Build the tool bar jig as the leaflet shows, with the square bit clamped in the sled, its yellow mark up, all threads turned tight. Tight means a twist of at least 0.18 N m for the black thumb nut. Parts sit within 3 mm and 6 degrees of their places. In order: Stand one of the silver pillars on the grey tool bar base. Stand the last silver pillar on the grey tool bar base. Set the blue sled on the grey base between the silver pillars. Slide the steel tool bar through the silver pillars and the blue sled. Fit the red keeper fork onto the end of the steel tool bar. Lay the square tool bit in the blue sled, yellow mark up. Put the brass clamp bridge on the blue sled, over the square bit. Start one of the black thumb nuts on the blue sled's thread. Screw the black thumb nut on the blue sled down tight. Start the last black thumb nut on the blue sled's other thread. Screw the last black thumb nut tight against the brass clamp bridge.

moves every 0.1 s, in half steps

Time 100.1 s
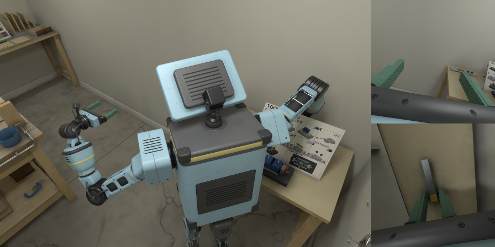C543 R661781511483599500558511581016e644663476 L392676470552509585585500448110e391732385

R500502500
hold
hold
hold
R498488499e490484503
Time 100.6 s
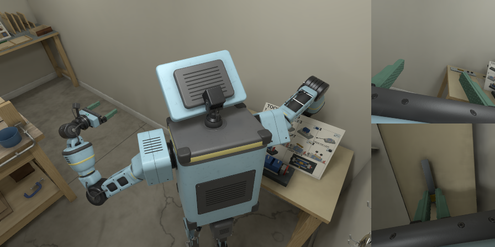C543 R661781511483599500558511581011e644663476 L392676470552509585585500448110e391732385

R498472499
R491448505
R484430507
R477414510
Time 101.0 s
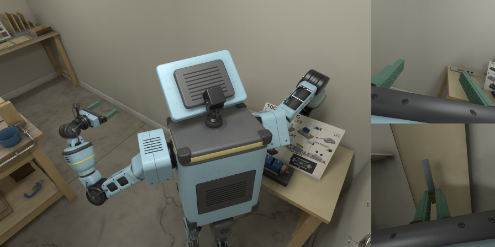C543 R658768512483599500558510581011e640654475 L392676470552509585586500448110e391732385

R473406513500500500500e461426495
R470402516500502500500
R466402514
R466402514500502500500e470436468
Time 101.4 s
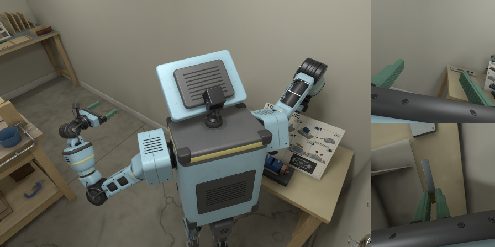C543 R651747515483599500559510580011e631637473 L392676470552509585586500448110e391732385

R465404516500502500500e486446455
R464404515499502502500e492454449
R462404515499504502500e495460448
R459406516e499468450
